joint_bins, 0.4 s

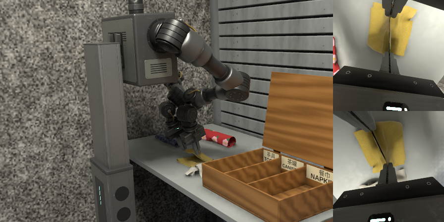R joints 56 1 -117 106 -72 -59 105, 307 -19 66, 31 12 -94, 95 1 31, 2. L joints 54 10 -118 115 -73 -65 106, 289 81 66, 31 -12 -94, -95 -1 -31, 2. Torso joints 929. Base. Camera -636 -1493 639, 46 86 -21, 87 -48 -6

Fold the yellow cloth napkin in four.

121 127 121 124 135 115 125 0 120 128 121 122 141 115 118 0 128 128 128 128
